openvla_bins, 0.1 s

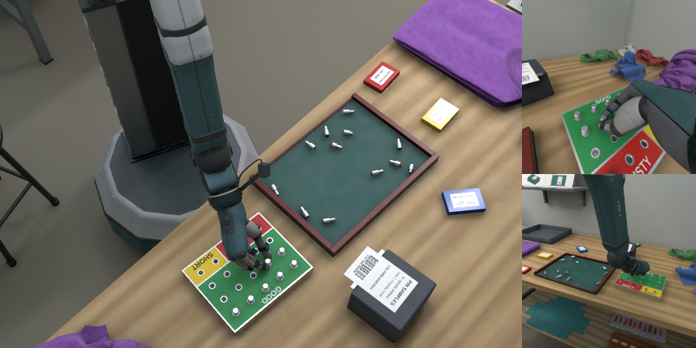R 7 170 1190, 57 57 59, -26 81 -53, 2, tips 15 34 125, 16 56 126, 7 45 67. Camera 1133, -1 -54 -84

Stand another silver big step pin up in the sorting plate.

128 128 128 128 128 128 2 128 126 128 128 130 128 128 128 128
